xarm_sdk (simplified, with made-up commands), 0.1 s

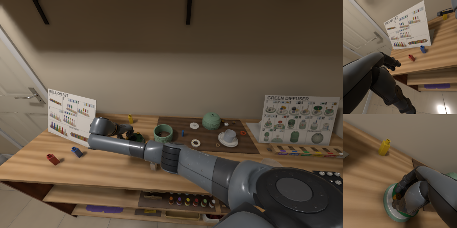R 665 9 60, -1 0 -100, 59 -81 0, 18, tips 17 29 123, 25 64 125, 6 63 125, -13 41 58. L 427 428 292, -1 1 -100, -100 0 1, 96, tips 17 13 122, 29 -106 123, 6 -107 125, -18 -107 121. Base. Head -25 38. Camera 128 -36 612, 71 -34 -62, -43 -90 0
right.set_servo_cartesian([665.3, 8.6, 60.5, -179.7, 0.2, 36.3])
right.set_gripper_position(156)
right.move_thumb(17.0, 29.4, 123.4)
right.move_index(25.0, 63.7, 124.7)
right.move_middle(5.6, 63.3, 124.7)
right.move_ring(-13.4, 41.4, 58.4)
left.set_servo_cartesian([427.0, 428.3, 291.7, 179.7, 0.5, -90.0])
left.set_gripper_position(850)
left.move_thumb(16.9, 12.7, 121.9)
left.move_index(29.1, -106.0, 123.5)
left.move_middle(5.6, -106.9, 124.6)
left.move_ring(-18.0, -107.0, 121.0)
base.move(0.0, 0.0, 0.0)
head.move(-25.2, 38.2)

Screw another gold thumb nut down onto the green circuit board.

right.set_servo_cartesian([666.4, 8.3, 62.3, -179.7, 0.2, 41.3])
right.set_gripper_position(159)
right.move_thumb(16.9, 29.5, 123.6)
right.move_index(24.7, 63.7, 124.7)
right.move_middle(5.6, 63.9, 124.8)
right.move_ring(-13.4, 40.4, 64.4)
left.set_servo_cartesian([427.0, 427.9, 291.6, 179.7, 0.6, -90.0])
base.move(0.0, -0.1, 0.0)
head.move(-25.1, 38.2)
